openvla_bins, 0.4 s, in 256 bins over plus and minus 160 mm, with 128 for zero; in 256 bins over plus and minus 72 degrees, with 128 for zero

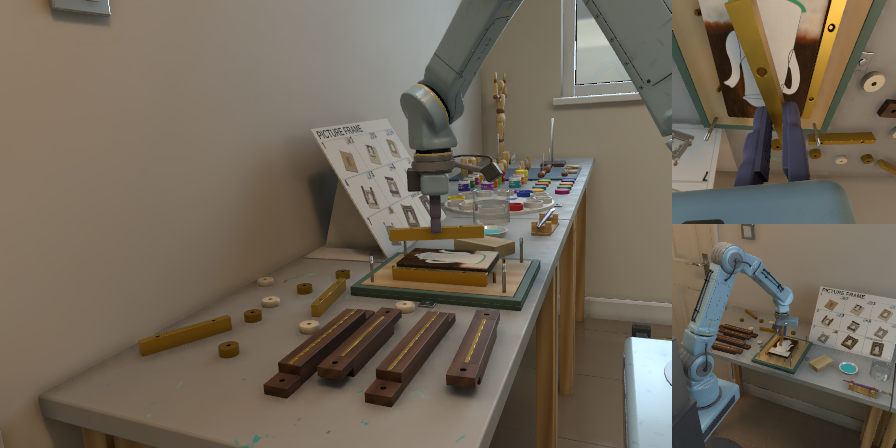R 164 2 922, 7 98 20, -15 21 -97, 10. Base. Camera 304, -7 -98 -20

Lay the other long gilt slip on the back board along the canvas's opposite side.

173 123 173 130 154 133 0 128 128 128
